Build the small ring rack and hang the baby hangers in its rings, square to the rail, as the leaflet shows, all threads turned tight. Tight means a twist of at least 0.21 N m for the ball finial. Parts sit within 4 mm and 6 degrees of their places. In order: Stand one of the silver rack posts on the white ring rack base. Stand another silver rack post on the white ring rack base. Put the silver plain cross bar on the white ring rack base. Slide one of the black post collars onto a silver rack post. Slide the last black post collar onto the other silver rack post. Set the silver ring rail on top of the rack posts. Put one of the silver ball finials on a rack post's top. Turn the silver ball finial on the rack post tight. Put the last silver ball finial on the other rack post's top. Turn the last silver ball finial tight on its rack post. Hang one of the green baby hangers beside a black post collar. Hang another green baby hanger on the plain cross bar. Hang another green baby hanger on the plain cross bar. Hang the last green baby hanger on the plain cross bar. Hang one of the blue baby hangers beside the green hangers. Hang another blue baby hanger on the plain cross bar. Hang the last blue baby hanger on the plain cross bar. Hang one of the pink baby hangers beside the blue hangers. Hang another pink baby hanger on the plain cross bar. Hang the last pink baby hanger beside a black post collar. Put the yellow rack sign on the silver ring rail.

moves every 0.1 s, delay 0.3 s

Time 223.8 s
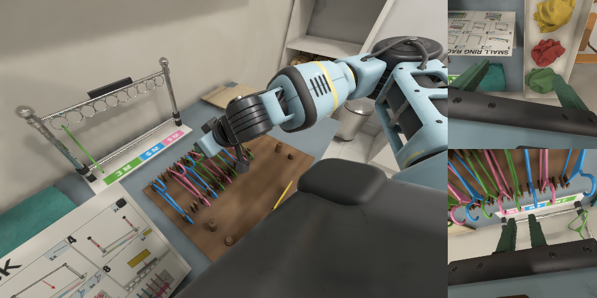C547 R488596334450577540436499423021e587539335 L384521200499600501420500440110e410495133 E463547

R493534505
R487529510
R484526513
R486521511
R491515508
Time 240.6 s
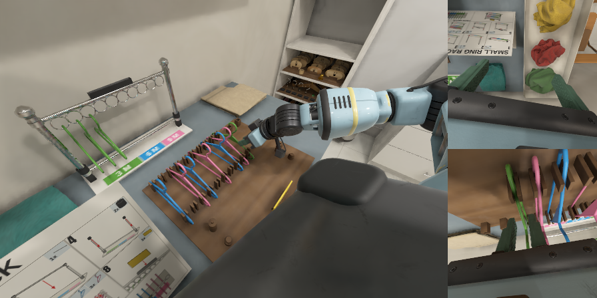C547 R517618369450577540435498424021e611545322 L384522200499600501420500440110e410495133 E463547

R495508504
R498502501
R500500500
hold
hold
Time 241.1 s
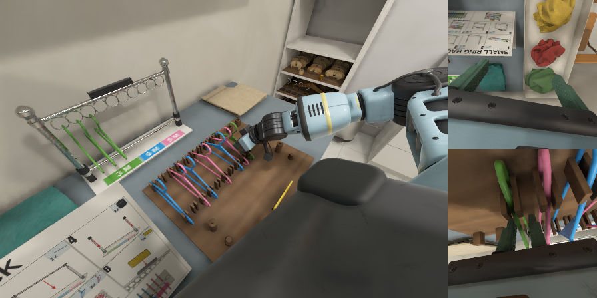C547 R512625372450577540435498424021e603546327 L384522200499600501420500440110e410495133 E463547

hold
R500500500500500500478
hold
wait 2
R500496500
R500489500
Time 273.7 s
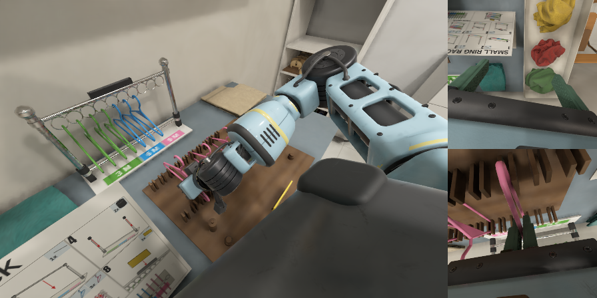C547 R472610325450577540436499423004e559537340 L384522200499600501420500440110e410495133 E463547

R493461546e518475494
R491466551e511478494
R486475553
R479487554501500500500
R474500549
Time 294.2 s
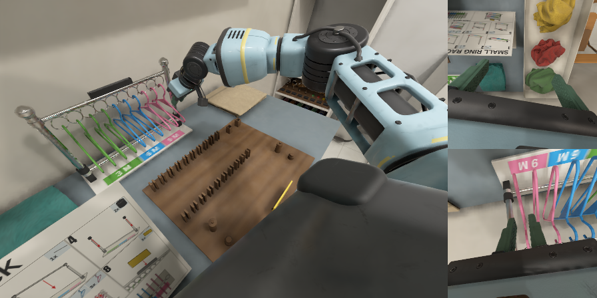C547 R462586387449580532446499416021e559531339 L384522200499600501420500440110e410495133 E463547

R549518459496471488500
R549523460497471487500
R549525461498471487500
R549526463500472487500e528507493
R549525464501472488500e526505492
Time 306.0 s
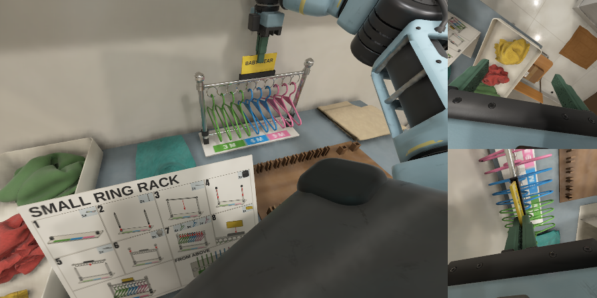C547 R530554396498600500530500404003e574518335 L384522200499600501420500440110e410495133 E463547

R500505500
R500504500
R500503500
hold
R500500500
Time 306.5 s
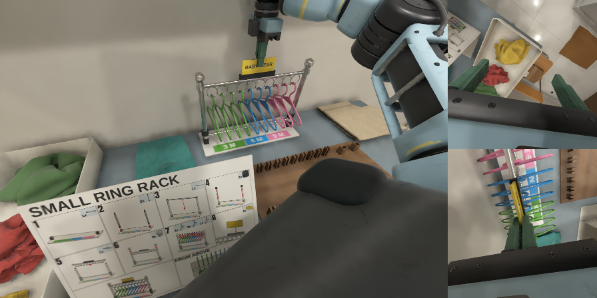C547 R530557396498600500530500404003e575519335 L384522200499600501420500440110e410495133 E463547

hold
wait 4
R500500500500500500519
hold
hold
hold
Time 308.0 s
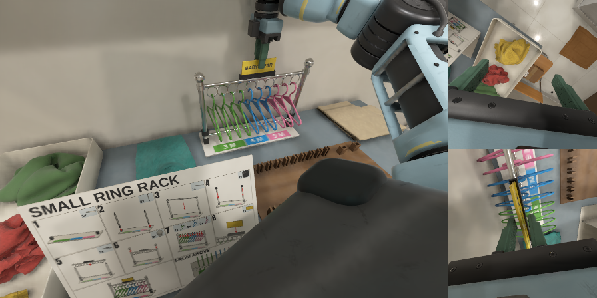C547 R530555396498600500530500404022e574519335 L384522200499600501420500440110e410495132 E463547

R505492484
R509497474
R512499465
R512500460e540505488
R513500458e537505487
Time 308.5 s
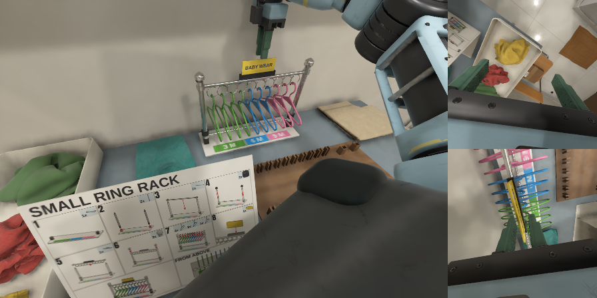C547 R531548391498600500530500405022e580517333 L384522200499600501420500440110e410495132 E463547

R511500462
R509500469
R506500481
R503500492
hold
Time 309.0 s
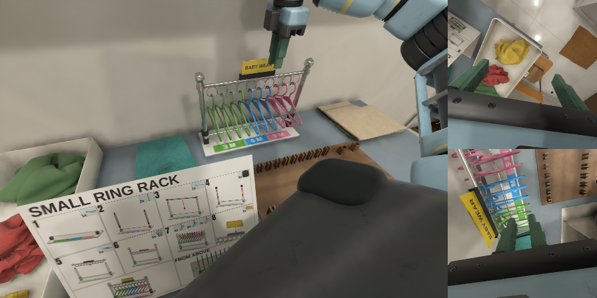C547 R538548371499600501530501405022e597520327 L384522200499600501420500440110e410495133 E463547

hold
hold
hold
hold
hold
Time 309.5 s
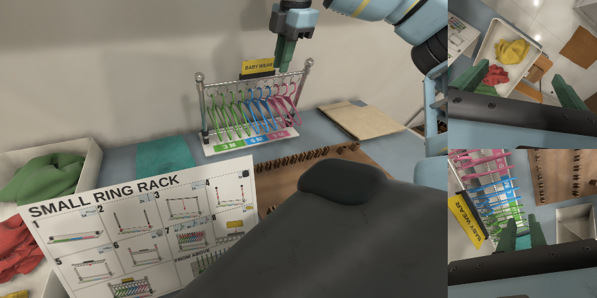C547 R539548367499600500530500404022e599521327 L384522200499600501420500440110e410495133 E463547

hold
hold
hold
hold
hold
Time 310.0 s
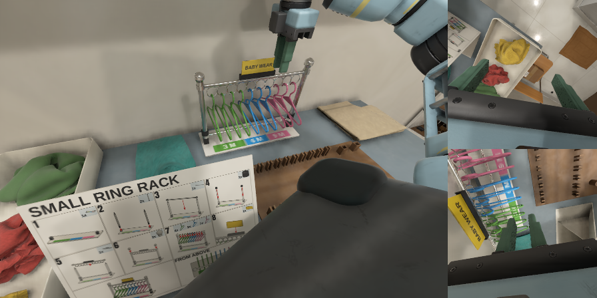C547 R539548367499600500530500404022e599521327 L384522200499600501420500440110e410495133 E463547

hold
hold
hold
hold
hold
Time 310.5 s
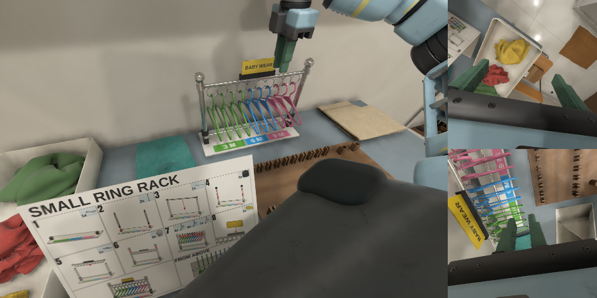C547 R539548367499600500530500404022e599521327 L384522200499600501420500440110e410495133 E463547

done
